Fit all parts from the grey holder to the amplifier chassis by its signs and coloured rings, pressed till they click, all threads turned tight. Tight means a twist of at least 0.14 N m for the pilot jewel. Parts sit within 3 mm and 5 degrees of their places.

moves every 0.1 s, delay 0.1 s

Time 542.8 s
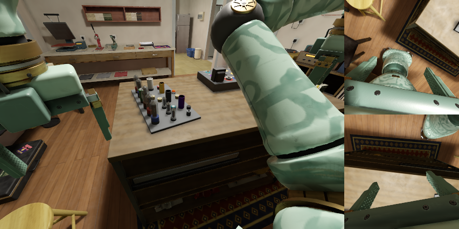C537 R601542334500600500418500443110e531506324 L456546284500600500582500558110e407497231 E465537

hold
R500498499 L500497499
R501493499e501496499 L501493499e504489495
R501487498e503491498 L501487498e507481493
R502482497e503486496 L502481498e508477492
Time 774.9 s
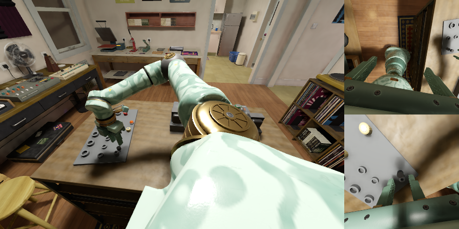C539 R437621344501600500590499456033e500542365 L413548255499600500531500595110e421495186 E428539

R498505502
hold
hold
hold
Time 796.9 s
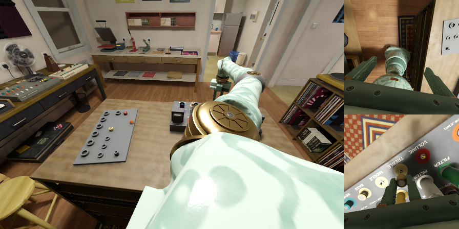C539 R573613421500600500589500454023e563552352 L413547255499600501531500595110e421495186 E428539

R500514506
R501511504
R501508503
R500506503
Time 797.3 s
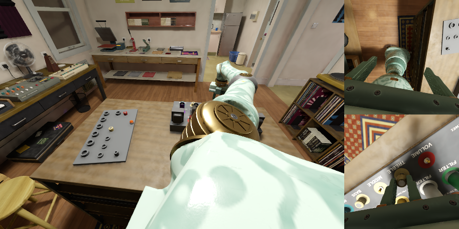C539 R573618422500600500589500454023e561554353 L413547255499600501531500595110e421495186 E428539

R500506503
hold
hold
hold
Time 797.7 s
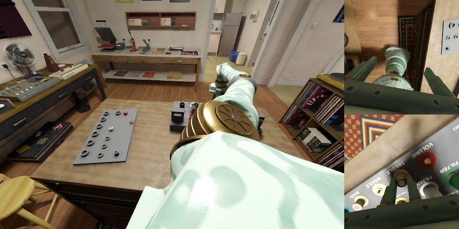C539 R573619422500600500589500454023e561554353 L413547255499600501531500595110e421495186 E428539

hold
R500503504
R501503505
hold
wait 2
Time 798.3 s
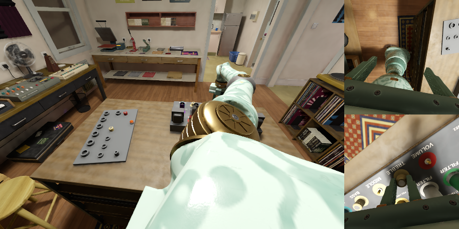C539 R573619422500600500589500454023e561554354 L413547255499600501531500595110e421495186 E428539

R501507505
R501511505
R501514505
R501514505
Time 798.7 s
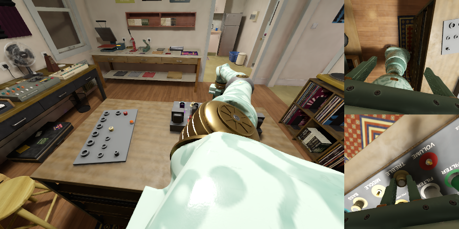C539 R573621422500600500589500454023e560555354 L413547255499600501531500595110e421495186 E428539

R502516505
R502519505
R502520505
hold
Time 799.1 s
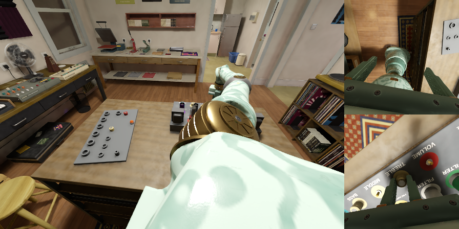C538 R573621423500600501589500454023e559556356 L413548256499600501531499595110e421495188 E428539

hold
R502513505
R502507505
R502504505
R501501505
